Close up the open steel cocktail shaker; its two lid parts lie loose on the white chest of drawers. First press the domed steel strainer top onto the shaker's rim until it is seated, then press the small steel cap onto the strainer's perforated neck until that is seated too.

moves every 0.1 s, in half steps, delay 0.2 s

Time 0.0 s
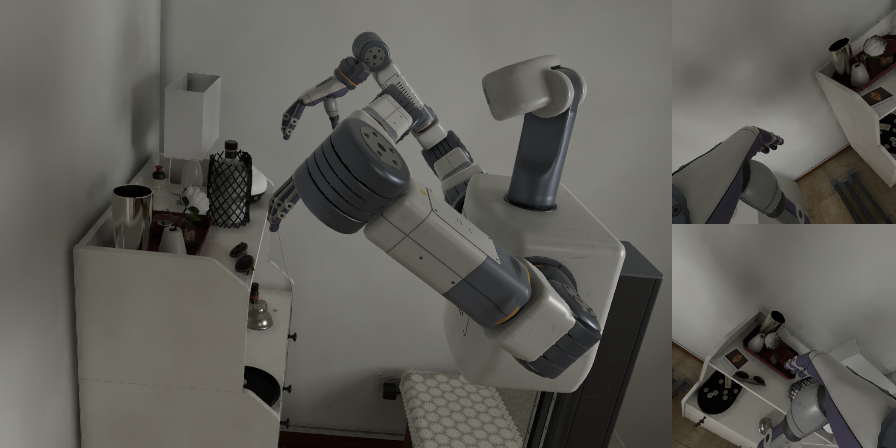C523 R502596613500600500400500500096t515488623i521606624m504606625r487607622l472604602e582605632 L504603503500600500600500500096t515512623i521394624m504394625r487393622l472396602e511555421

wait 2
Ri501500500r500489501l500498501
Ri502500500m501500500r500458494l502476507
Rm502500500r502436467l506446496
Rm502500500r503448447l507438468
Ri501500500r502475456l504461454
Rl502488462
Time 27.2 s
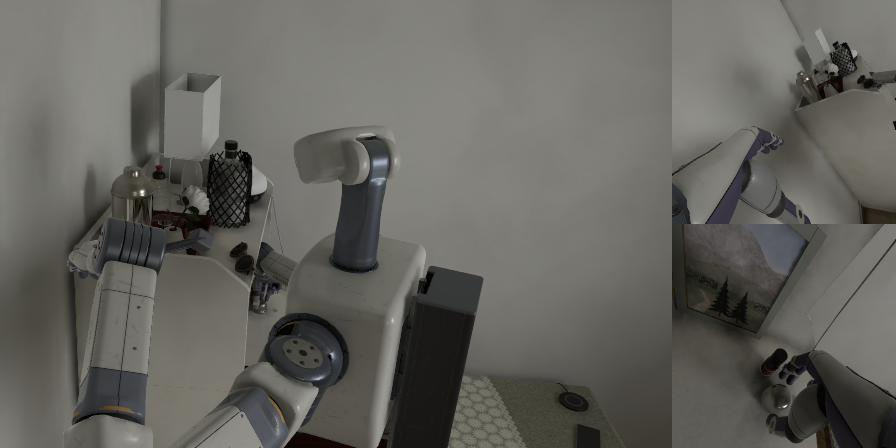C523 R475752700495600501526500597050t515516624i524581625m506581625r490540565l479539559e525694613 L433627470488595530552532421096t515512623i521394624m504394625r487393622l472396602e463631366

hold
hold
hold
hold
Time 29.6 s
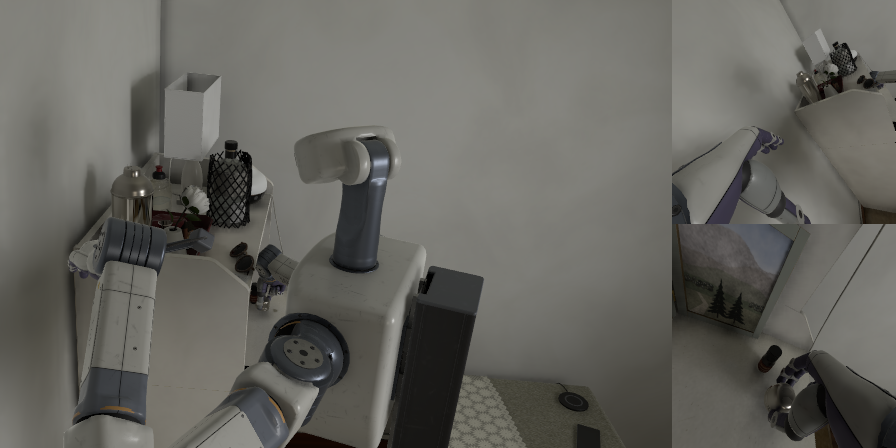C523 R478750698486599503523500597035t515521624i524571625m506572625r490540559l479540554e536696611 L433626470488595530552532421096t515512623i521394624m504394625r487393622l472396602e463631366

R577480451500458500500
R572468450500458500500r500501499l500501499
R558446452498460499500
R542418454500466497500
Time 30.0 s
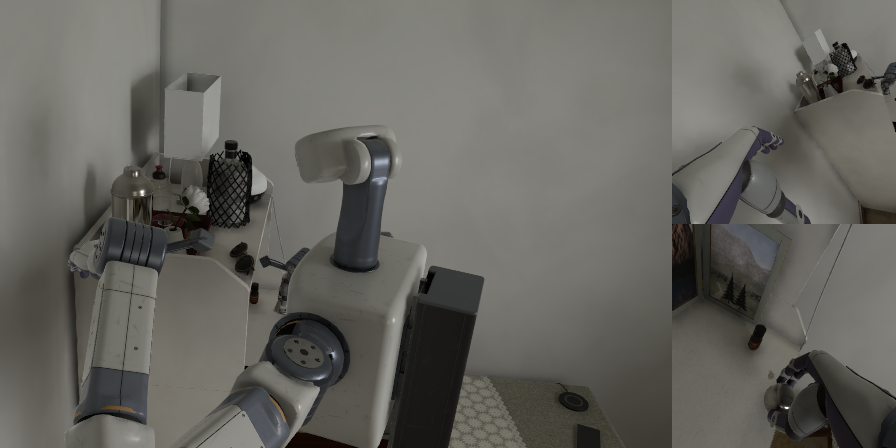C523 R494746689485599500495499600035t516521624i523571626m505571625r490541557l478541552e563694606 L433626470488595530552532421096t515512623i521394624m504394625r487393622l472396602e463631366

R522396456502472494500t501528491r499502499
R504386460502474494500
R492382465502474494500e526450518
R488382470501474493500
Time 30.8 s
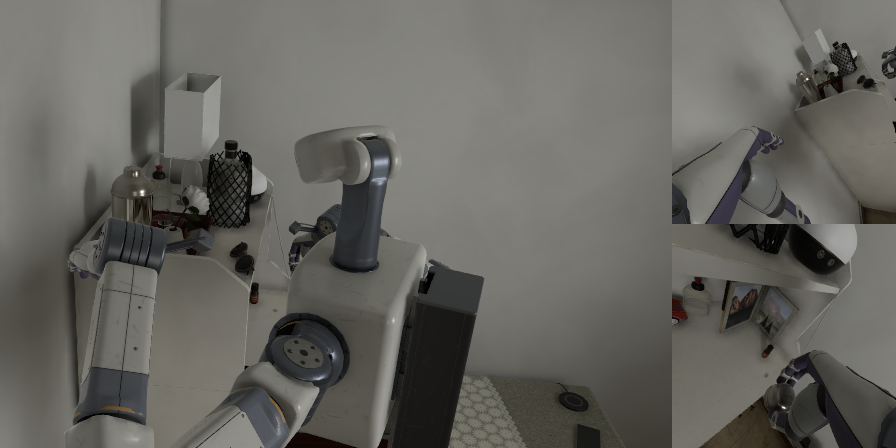C523 R501706672492600497453499588035t516522624i523571626m505571625r490543556l478542551e584676606 L433626470488595530552532421096t515512623i521394624m504394625r487393622l472396602e463631366

R486382469502474494500e483460535
R482382468502474494500e476454540
R478384467502476494500e468452544
R473386466502478494500e461450546
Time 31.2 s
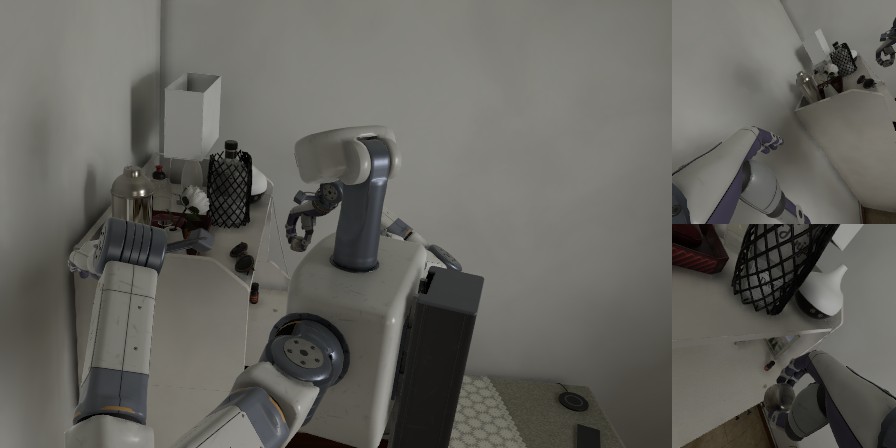C523 R499681665496600499437499577035t516522624i523571626m505571625r490543556l478542551e582669612 L433626470488595530552532421096t515512623i521394624m504394625r487393622l472396602e463631366

R469388465501482496500e453444547
R462386465500488500500e452438544
R457388464500492500500
R454392461500492500500
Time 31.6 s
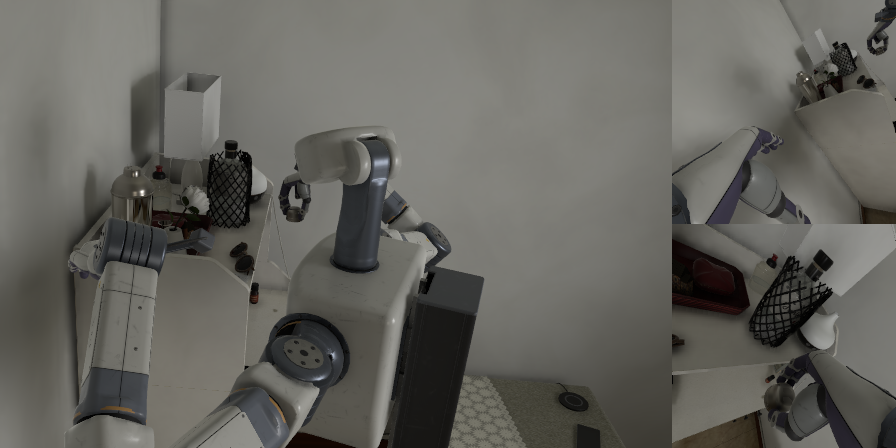C523 R494657658500600500425500566035t516522624i523571626m505571625r490543556l478542551e574658621 L433626470488595530552532421096t515512623i521394624m504394625r487393622l472396602e463631366

R451394462498492499500
R449394462500492500500
R447396461500492500500t500527492i499486496
R445402457500492500500
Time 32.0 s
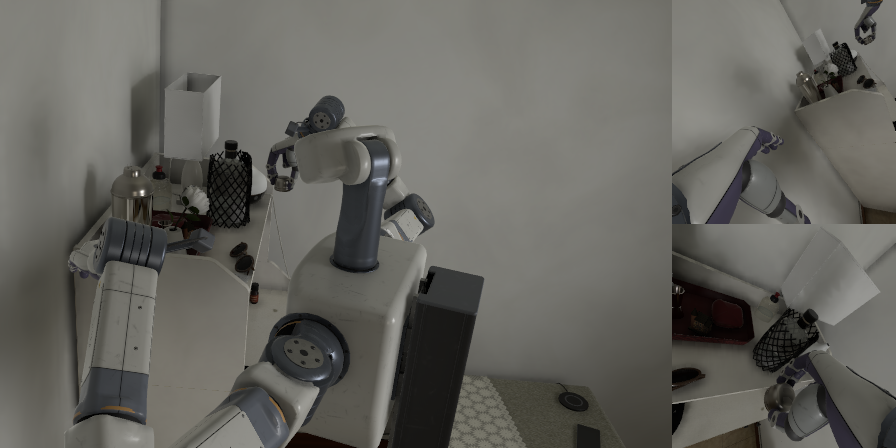C523 R484635650500600500421500562035t516522624i523571626m505571625r490543556l478542551e563643629 L433626470488595530552532421096t515512623i521394624m504394625r487393622l472396602e463631366

R437410450500492500500
R428422443500492500500
R418440436500492500500e434426494
R411460429499492502500e431438491
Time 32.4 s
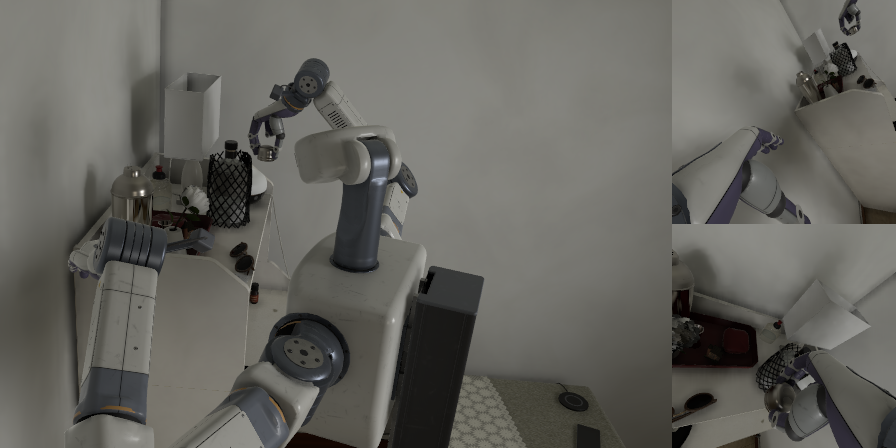C523 R473614641500600500418500557034t514522624i524570625m506572625r490543556l478542551e550624632 L433626470488595530552532421096t515512623i521394624m504394625r487393622l472396602e463631366

R405480427499492502500
R404494424500492500500
R406504426500492500500
R409506425499492502500
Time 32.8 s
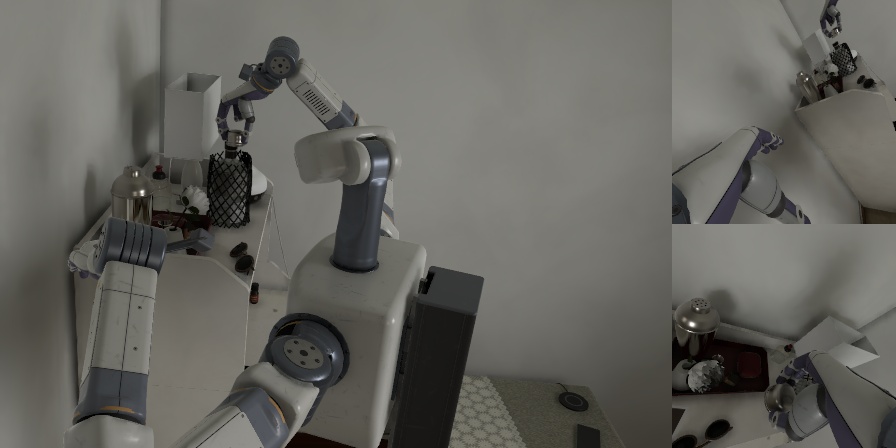C523 R455605627500600500415500552034t514522624i524570625m506572625r490543556l478542551e536610630 L433626470488595530552532421096t515512623i521394624m504394625r487393622l472396602e463631366

R415506430499492502500t503528492e432470479
R422506438502492501500
R431506445502494501500
R440504453499496502500
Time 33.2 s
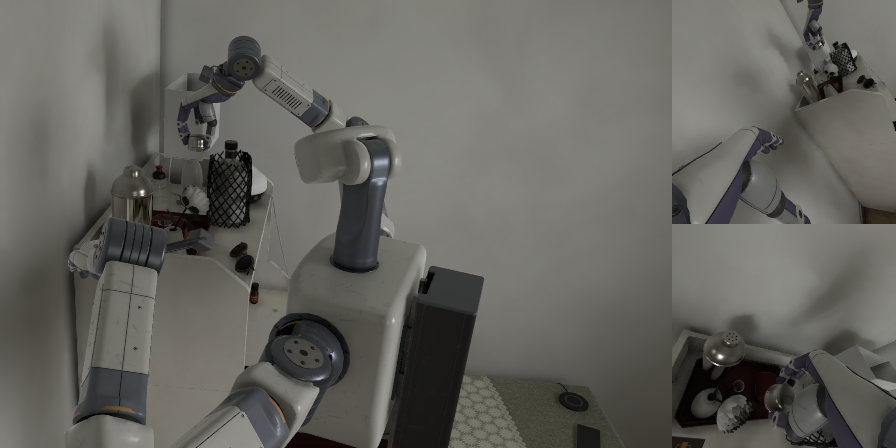C523 R436605611501600500412501547034t514522624i524570625m506572625r490543556l478542551e523601626 L433626470488595530552532421096t515512623i521394624m504394625r487393622l472396602e463631366

R453502460499496502500
R461502469
R473500479500498500500
R487500490500498500500
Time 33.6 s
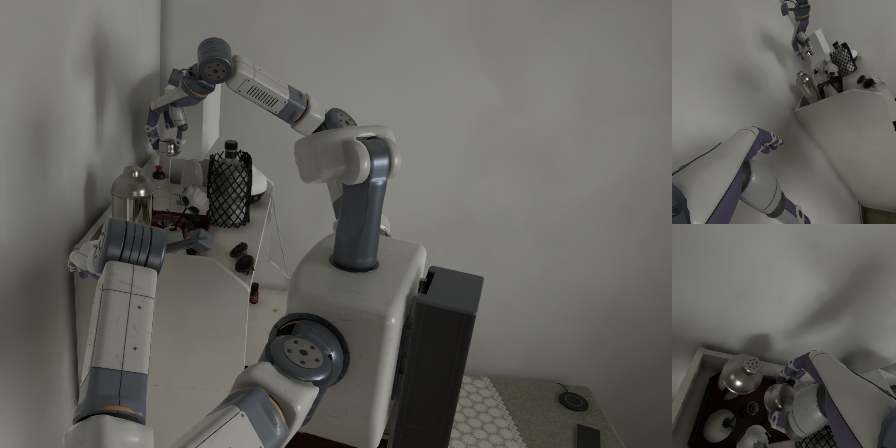C523 R423606601500600500410500544035t515521624i524570625m506571625r490543556l478542551e512596621 L433626470488595530552532421096t515512623i521394624m504394625r487393622l472396602e463631366

hold
hold
hold
R494502495502500507500
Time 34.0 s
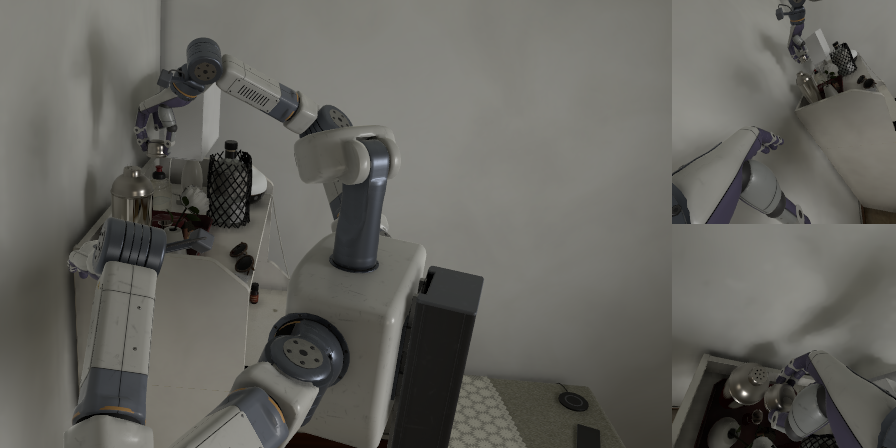C523 R419607598500600500409500543035t515521624i524570625m506571625r490543556l478542551e509595619 L433626470488595530552532421096t515512623i521394624m504394625r487393622l472396602e463631366

R487504487506500512500e499510504
R481508482509500517500
R479508478509500520500
R478508480509500520500
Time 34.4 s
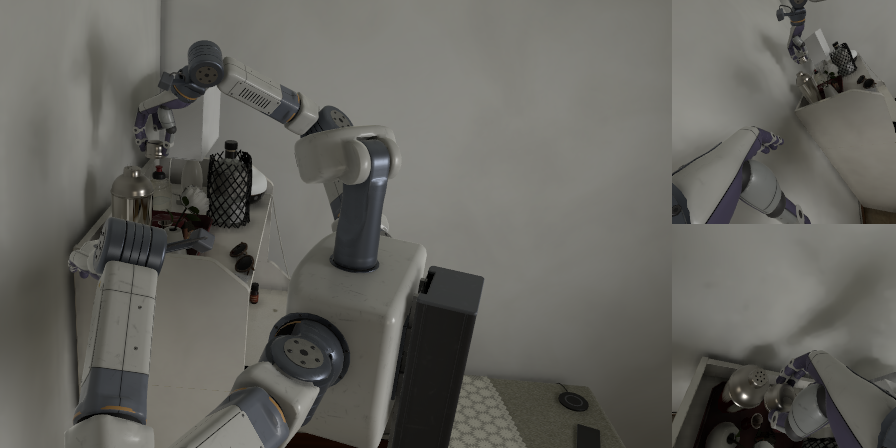C523 R418607597496600502410496543035t515521624i524570625m506571625r490543556l478542551e509596620 L433626470488595530552532421096t515512623i521394624m504394625r487393622l472396602e463631366

R479510481508500519500
R483512486506500515500
R486514489504500511500
R488516496
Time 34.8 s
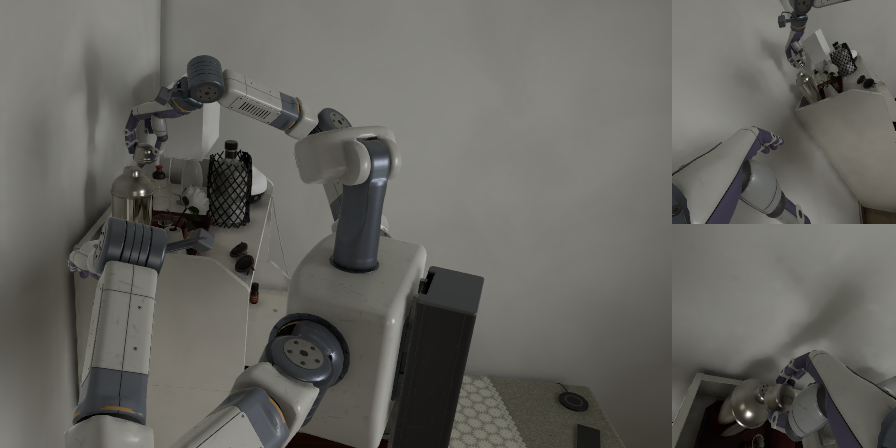C523 R413609594482598508411480542035t515521624i524570625m506571625r490543556l478542551e509597620 L433626470488595530552532421096t515512623i521394624m504394625r487393622l472396602e463631366

R490518500
R493514502
R496508502
R493504502
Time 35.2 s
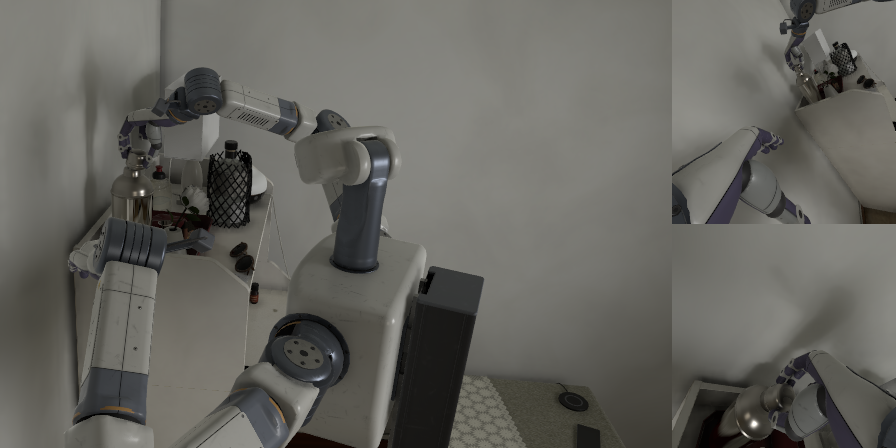C523 R410612592478597510412475541035t515521624i524570625m506571625r490543556l478542551e509598621 L433626470488595530552532421096t515512623i521394624m504394625r487393622l472396602e463631366

R489502504
R489502504498500493500
R491502505494500488500t504528492i497486496
R492504504491500483500
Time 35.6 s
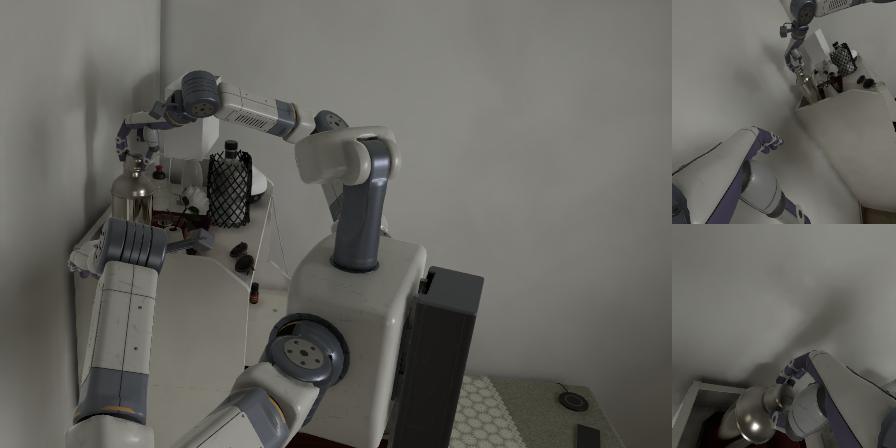C523 R409613593478597510412476541035t515521624i524570625m506571625r490543556l478542551e508599621 L433626470488595530552532421096t515512623i521394624m504394625r487393622l472396602e463631366

R493506502490500477500
R494510501490500477500e470498486
R497512500491500480500
R499508502493500487500
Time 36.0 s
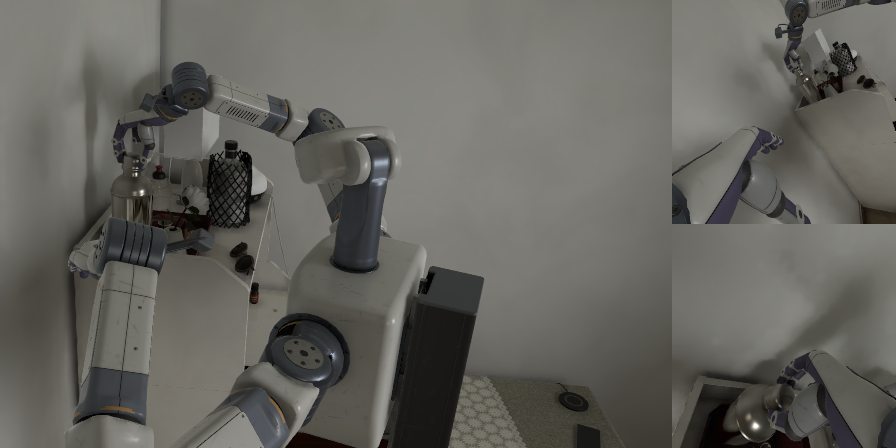C523 R407614593490599505410489542035t517521624i523570625m505571625r490543556l478542551e504597618 L433626470488595530552532421096t515512623i521394624m504394625r487393622l472396602e463631366

Rt501528492m501487495
hold
R501500498
hold
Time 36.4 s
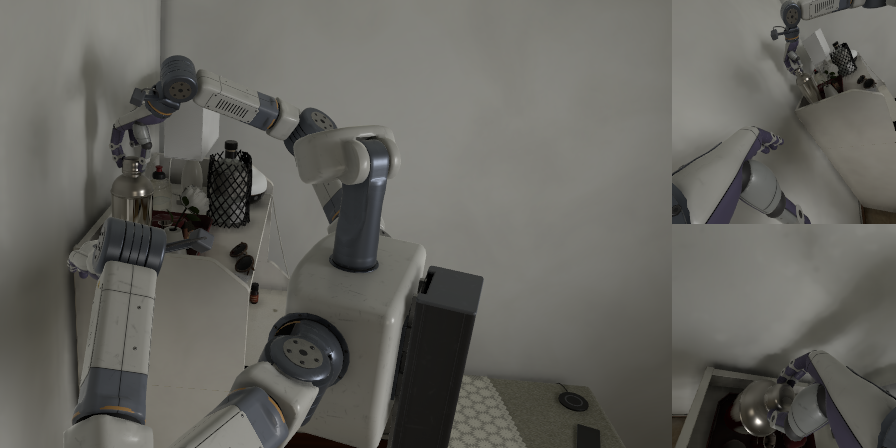C523 R407616594500600500410500543035t517521624i523570625m505571625r490543556l478542551e500597616 L433626470488595530552532421096t515512623i521394624m504394625r487393622l472396602e463631366

hold
R500504500t501534488i499483495m500484494
R500508500t501536488i498482495
R502512501501500498500t501536487m499483493
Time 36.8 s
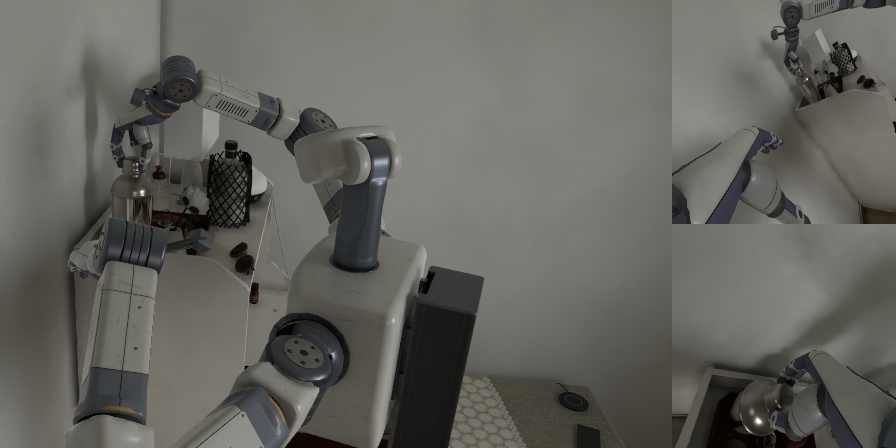C523 R407616593500600500410500543035t517521624i523570625m506571625r490543556l478542551e500597616 L433626470488595530552532421096t515512623i521394624m504394625r487393622l472396602e463631366

R500514500t502536487
R499516502500500497500
R498522503e502500501
R496528505498500496500e504498501
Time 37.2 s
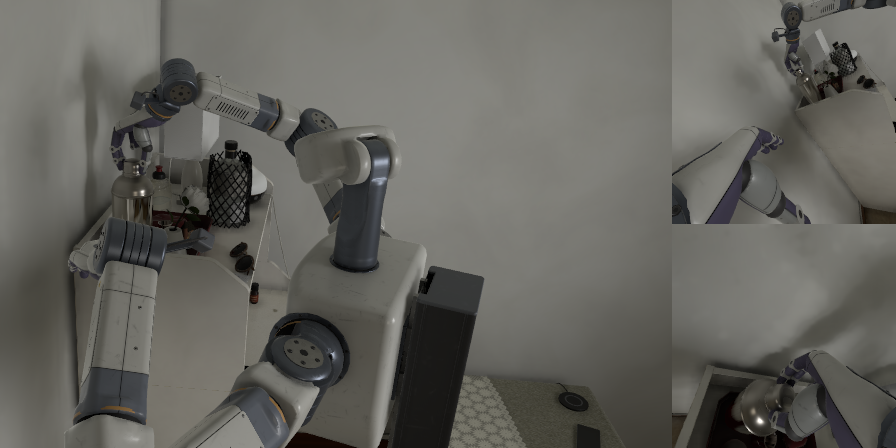C523 R407617593500600500409500542034t515522624i523570625m506571625r490543556l478542551e501597617 L433626470488595530552532421096t515512623i521394624m504394625r487393622l472396602e463631366

R496534505499500494500e503498500
hold
hold
hold
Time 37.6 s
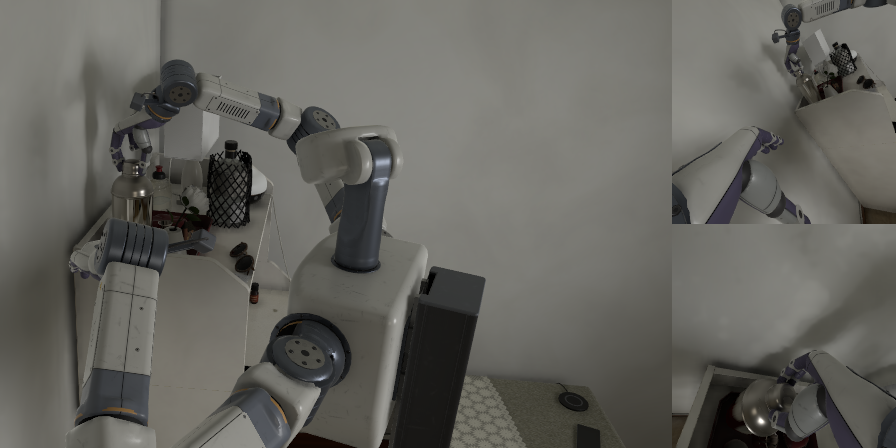C523 R407618593500600500409500542034t515522624i523570625m505571624r490543556l478542551e501596616 L434626470488594530552532421096t515512623i521394624m504394625r487393622l472396602e463631366

hold
R498532506
R498524506500500497500t504533488i499484495m500484495
R499512504498500499500t503532490i499485496
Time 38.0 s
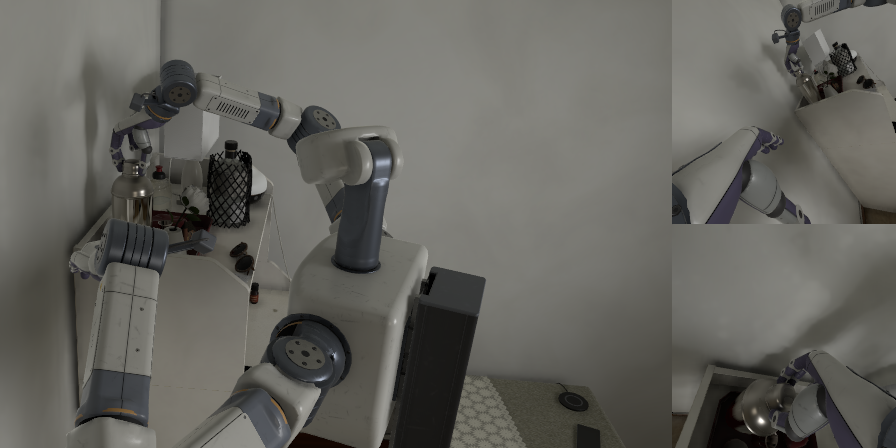C523 R407618593500600500409500542034t515522624i523570625m505571624r490543556l478542551e501596616 L434626470488594530552532421096t515512623i521394624m504394625r487393622l472396602e463631366

R500502503500500500500t503530490m500485496
R502492501t503530491
R500490500t503529491i498486496
hold
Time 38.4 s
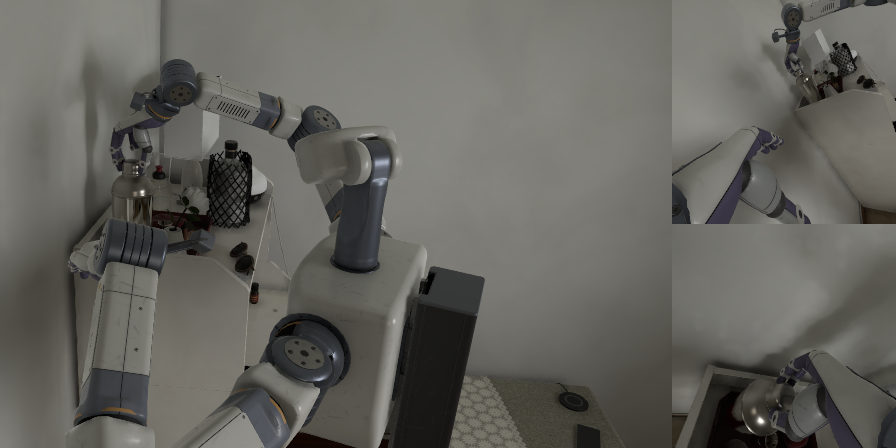C523 R407617593500600500409500542034t515522624i524570625m505572625r490543556l478542551e502595616 L433626470488595530552532421096t515512623i521394624m504394625r487393622l472396602e463631366

R501492498
hold
Rt501528491m500486495
hold
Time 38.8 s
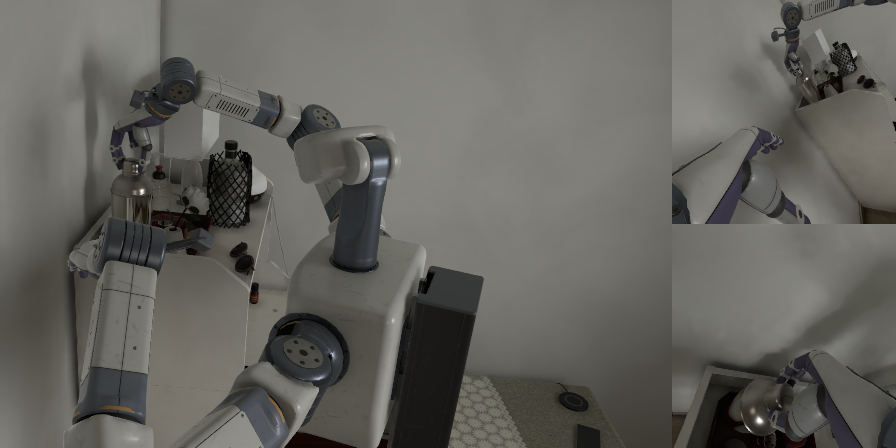C523 R407616593500600500409500542034t516522624i523571625m505571625r490543556l478542551e502595616 L433626470488595530552532421096t515512623i521394624m504394625r487393622l472396602e463631366

hold
R501502498
R501504498
R500506500
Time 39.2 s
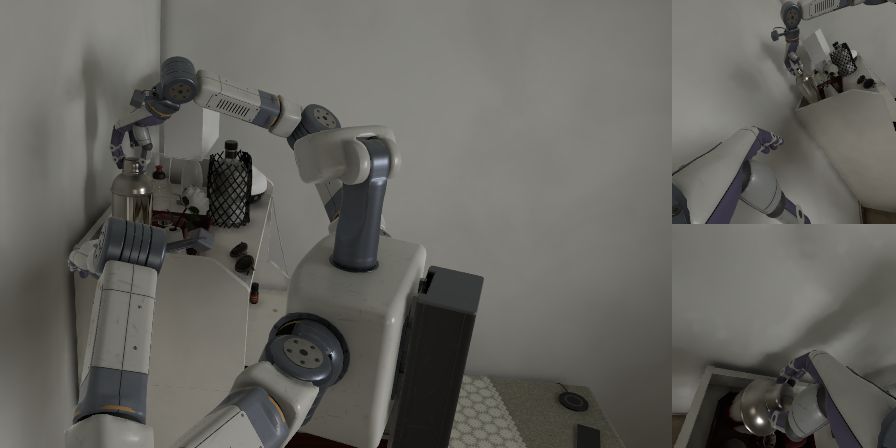C523 R407616594500600500409500542034t516522624i523570625m505571625r490543556l478542551e502595616 L433626470488595530552532421096t515512623i521394624m504394625r487393622l472396602e463631366

R500506500
hold
hold
hold
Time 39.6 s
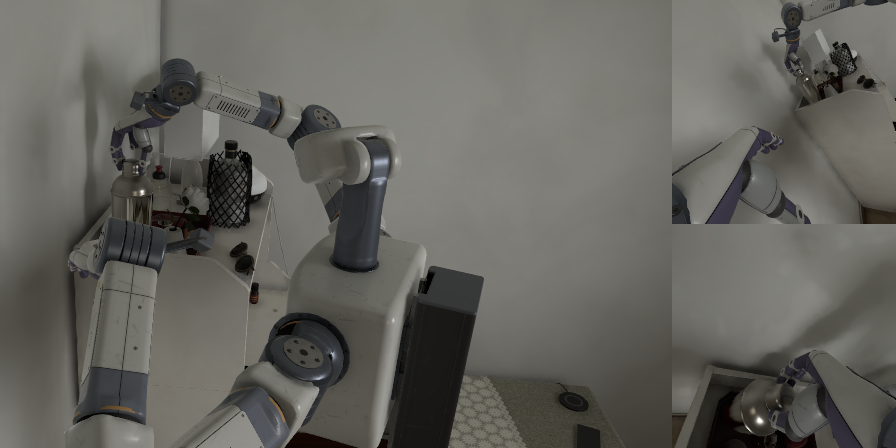C523 R407617593500600500409500542034t516522624i523570625m505571625r490543556l478542551e502595616 L433626470488595530552532421096t515512623i521394624m504394625r487393622l472396602e463631366

hold
Rt500514497i499493499m500493498
Rt500501500i500500501m500499500
Rt500498500i500502500m500502500
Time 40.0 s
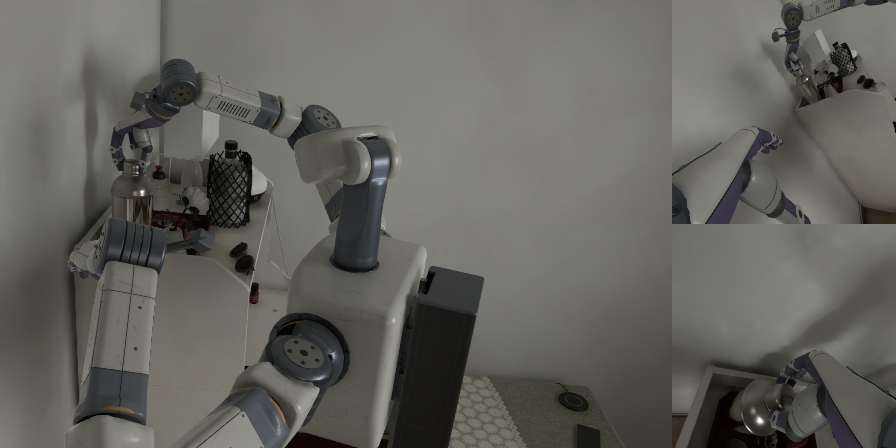C523 R407617593500600500409500542034t516522624i523570625m505571625r490543556l478542551e502595616 L433626470488595530552532421096t515512623i521394624m504394625r487393622l472396602e463631366

Rt500496500i500504500m500504500
Rt500490500i500510499m500511500r500499502l500499501
Rt500486500i500515500m501514500r501496504l501497503
Rt500491500i500510500m501509500r500499505l500499504
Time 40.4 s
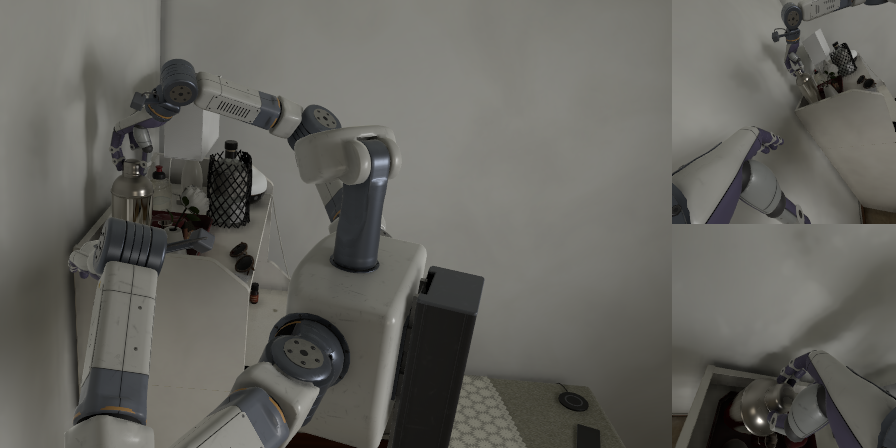C523 R407617593500600500409500542040t516519624i524573626m505574625r490543556l478542551e502595616 L433626470488595530552532421096t515512623i521394624m504394625r487393622l472396602e463631366

Rr500499503l501499503
Rt499500500r500500506l500501504
Rl501499504
R500492500r500499505l501499504
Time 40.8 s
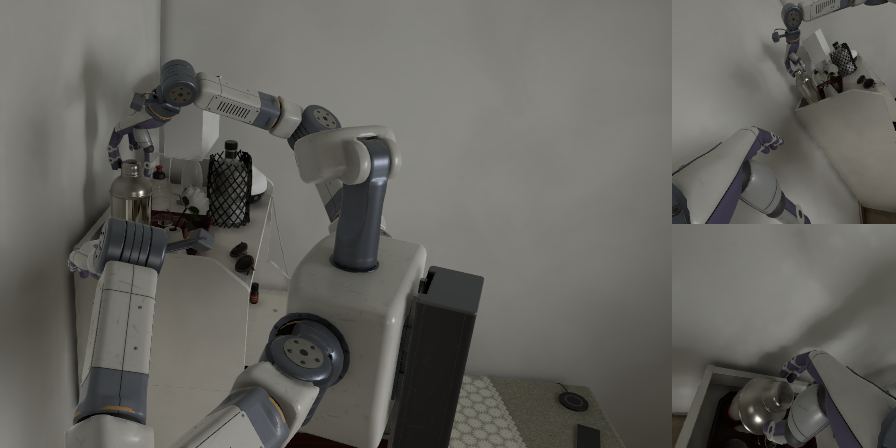C523 R407618593500600500409500542063t516508624i524586626m506586625r490541560l478540555e502595616 L433626470488595530552532421096t515512623i521394624m504394625r487393622l472396602e463631366

R500476500t500501500r500500502
R506456502
R515442504
R534442512
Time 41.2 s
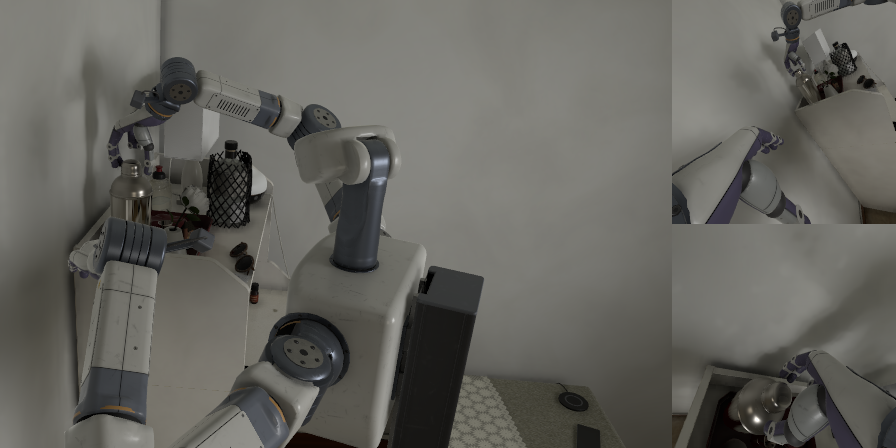C523 R407616593500600500409500542063t515508624i524586626m506586625r490540566l479539559e502594615 L433626470488595530552532421096t515512623i521394624m504394625r487393622l472396602e463631366

R561452523e540498517
R579466532
R582478535
R575484531
